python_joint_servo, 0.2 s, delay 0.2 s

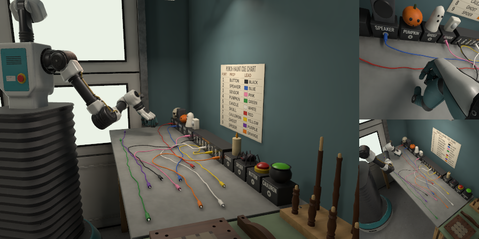R joints 3 32 104 1 -95 101, 411 -472 48, 24 11 -96, -5 -99 -13, 9, tips 17 30 106, 18 65 108, 7 44 74, -10 40 66, -22 39 59. Torso joints 327. Base. Camera -1172 -1019 419, 96 21 -19, 21 -98 -2
arm.servo_j([0.049, 0.565, 1.819, 0.026, -1.655, 1.770])
arm.gripper.move(0.009)
arm.move_thumb(0.017, 0.030, 0.106)
arm.move_index(0.018, 0.065, 0.108)
arm.move_middle(0.007, 0.044, 0.074)
arm.move_ring(-0.010, 0.040, 0.066)
arm.move_little(-0.022, 0.039, 0.059)
torso.move(0.327)
base.move(0.000, 0.000, 0.000)

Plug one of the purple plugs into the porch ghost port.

arm.servo_j([0.048, 0.567, 1.818, 0.029, -1.652, 1.772])
arm.gripper.move(0.010)
arm.move_index(0.017, 0.065, 0.108)
arm.move_little(-0.022, 0.039, 0.060)
base.move(-0.021, 0.011, 0.118)
